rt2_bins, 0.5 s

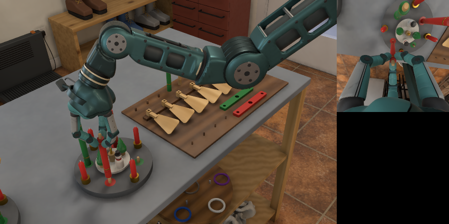R 316 535 164, 0 0 -100, -9 -100 0, 9, tips 0 -13 151, 11 7 151, -11 7 151. Base. Camera -298 685 690, 70 -38 -60, -51 -86 -5

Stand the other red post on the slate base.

0 128 129 124 126 128 128 224 128 128 128 128 128 128 128 128 128 128 128 128
